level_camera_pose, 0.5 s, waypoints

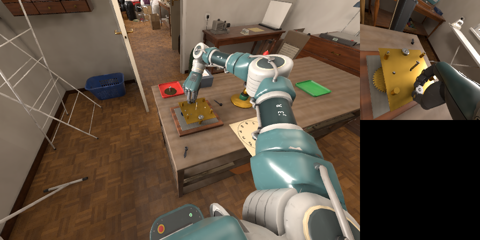R 70 427 498, 1 100 -1, -49 -1 -87, 13, tips 19 33 123, 24 55 124, 8 67 126, -10 43 56, -22 42 51. Base. Head -20 50. Camera 1357, 0 77 64, 100 0 0
R517607375501600499451499413013t500500500i500500500m500500500r500500500l500500500 B500500500 E500500

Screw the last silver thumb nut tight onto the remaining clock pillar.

R516607375500600499451500413036t496490501i500519501m499505499r500498508l501497505 B500500502
